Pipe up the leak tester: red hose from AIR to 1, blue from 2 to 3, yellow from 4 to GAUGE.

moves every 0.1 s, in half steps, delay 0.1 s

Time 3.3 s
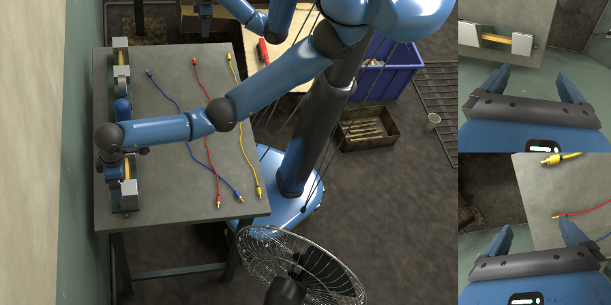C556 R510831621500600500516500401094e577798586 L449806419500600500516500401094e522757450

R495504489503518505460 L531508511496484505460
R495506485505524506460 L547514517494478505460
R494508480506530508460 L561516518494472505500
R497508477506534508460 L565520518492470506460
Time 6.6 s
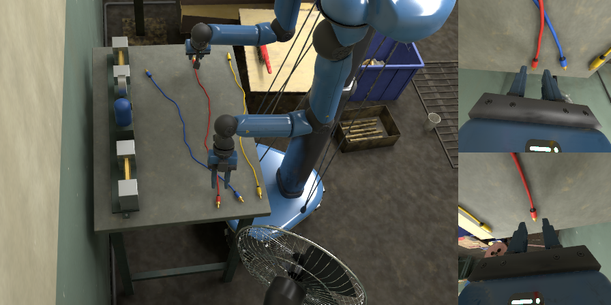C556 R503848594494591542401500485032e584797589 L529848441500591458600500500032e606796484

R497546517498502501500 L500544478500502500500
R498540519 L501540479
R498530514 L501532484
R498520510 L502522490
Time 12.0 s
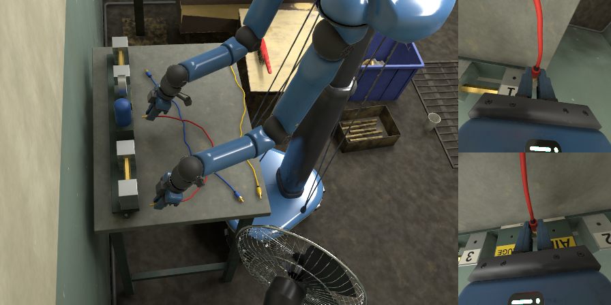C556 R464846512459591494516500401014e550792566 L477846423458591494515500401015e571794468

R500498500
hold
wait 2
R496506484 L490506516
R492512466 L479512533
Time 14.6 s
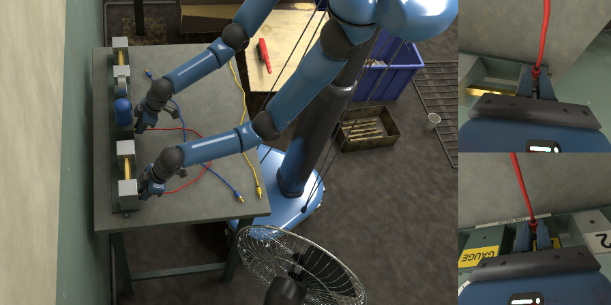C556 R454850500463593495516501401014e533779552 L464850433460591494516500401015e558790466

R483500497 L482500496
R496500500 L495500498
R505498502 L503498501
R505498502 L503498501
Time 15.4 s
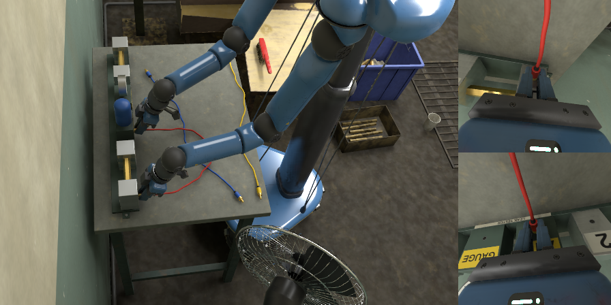C556 R454850500460591493516500401014e538784555 L464850433457590493516500401015e563792468

L504498503500500500507
hold
hold
hold
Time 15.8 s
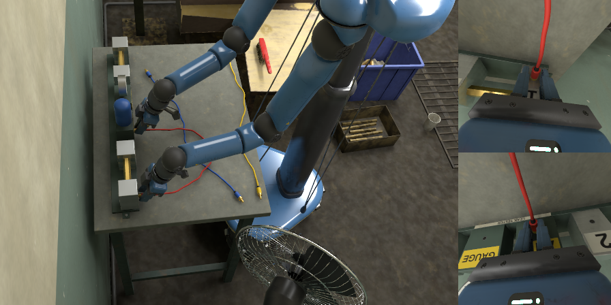C556 R454850500459591493516500401014e538784555 L465850433457590493516500401025e564792468

L504498500
L506498499
hold
hold
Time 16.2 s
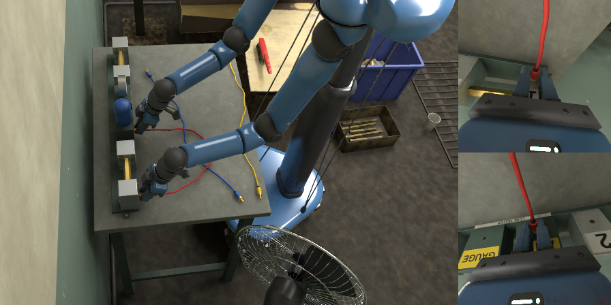C556 R454850500459591493516500401014e538784555 L465850433457590493516500401022e564793468

hold
hold
L504496503
hold
L505496502
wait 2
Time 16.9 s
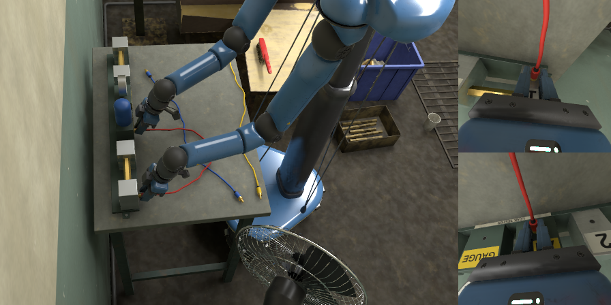C556 R454850500459591493516500401014e538784555 L465850433457590493516500401022e564793469

hold
L503498501500500500478
hold
hold
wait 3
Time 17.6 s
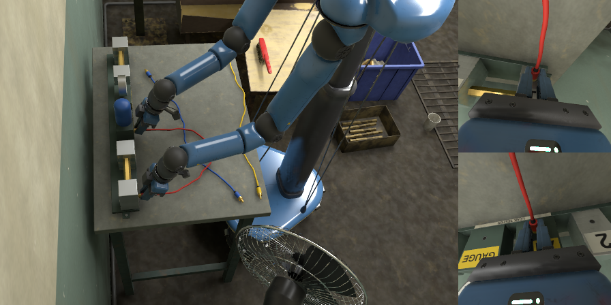C556 R454850500459591493516500401014e538784555 L466850433457590493516500401015e565793469

L498496501
L491496500
L481496498
L471496497
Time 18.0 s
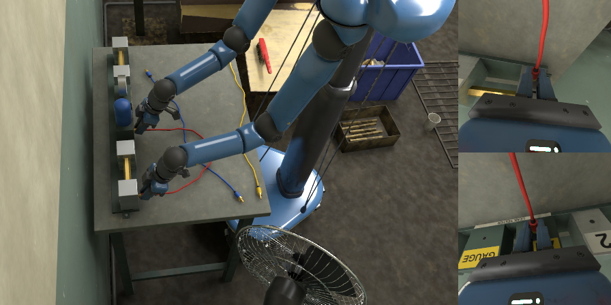C556 R454850500459591493516500401014e538783555 L466850433458591493516500401014e563792468

L463496494500500504500
L461500493
L460500491
L460496491
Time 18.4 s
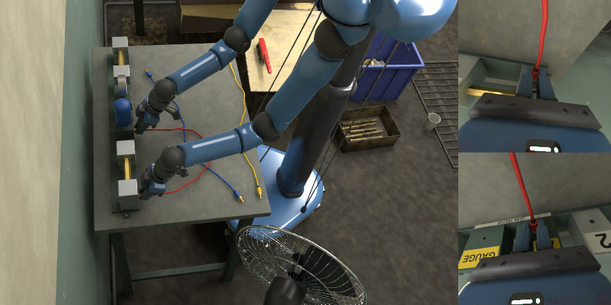C556 R454850500458591493516500401014e538783555 L465850433460592494516500401014e561791467

L468496494
L482496496
R510498502 L495496498
L503496501
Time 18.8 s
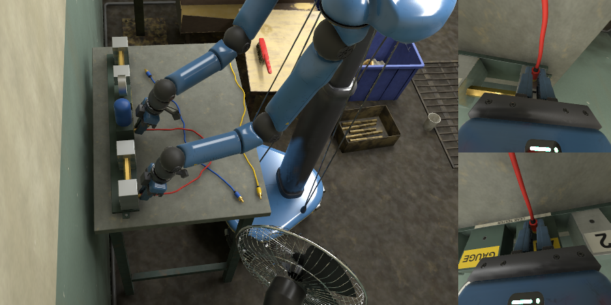C556 R454850500459591493515500401014e538784555 L465850433459591494516500401014e562792468

L505496504
L505494504
hold
hold
R506498504500500500517 L505494504501500502517
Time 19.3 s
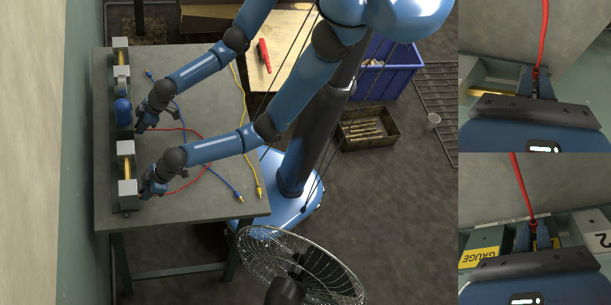C556 R454850500459591493516500401014e539784555 L465850433457590493516500401014e564793469

hold
hold
hold
hold
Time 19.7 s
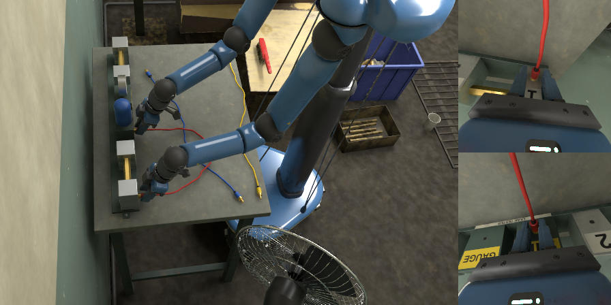C556 R455850500459591493516500401027e539784555 L466850433457590493516500401031e564793469

hold
R503494501 L509492500
R509482504 L524474503
R516472514500504500500 L537464506500492500500
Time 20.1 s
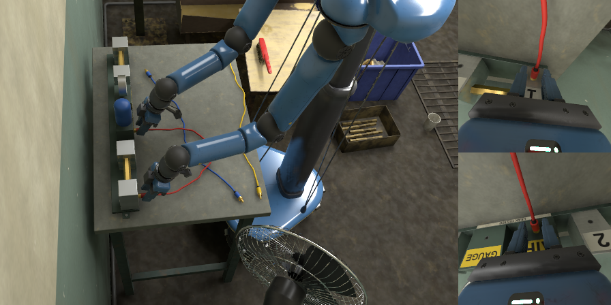C556 R456848500459591493516500401031e540785556 L468847433457590493516500401031e567794470

R523464527500508500500 L544464507500478500500
R521464536500512500500 L547472508500468500500
R515472542502518499500 L544480507500464500500
R508482543502522499500 L542484503500462500500
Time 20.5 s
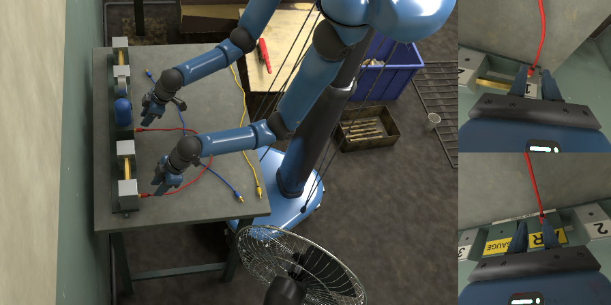C556 R460841506459591496508500400031e544788560 L477841435459590486533500406031e574796473

R505486545500522500500 L542488503500462500500
R506488546501522502500 L545490504500462500500
R506488546501522502500 L546490506502464499500
R504490547500522500500 L548492507502464499500
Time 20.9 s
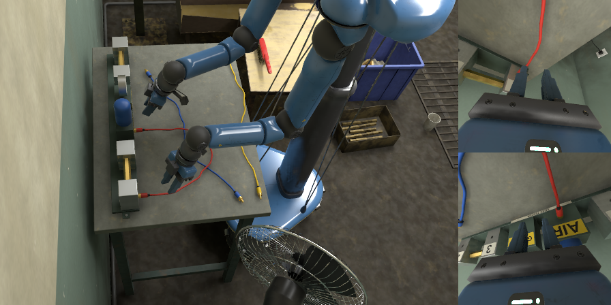C556 R461838517459591504489500401031e548791565 L488838436465590474562501421031e583797477

R502492548500522500500 L548494507500462500500
R503496550502520499500 L548494507500462500500
R502496548502520499500 L548496507500464500500
R500496549500522500500 L548498507502464499500
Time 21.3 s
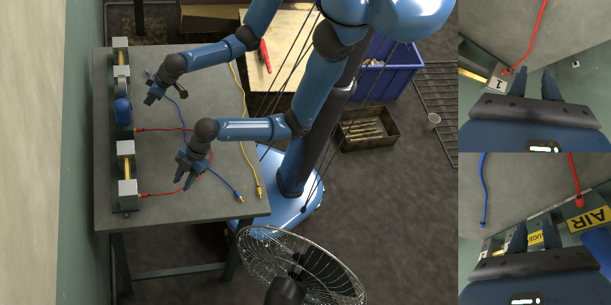C556 R462837527460591510476500403031e549792568 L497837437473590466580501439031e588798479

R500498549500522500500 L548498507502462499500
R502500548501522502500 L549500509499462498500
R500500549501522502500 L547502509499464498500
R500502549500522500500 L549502509500464500500
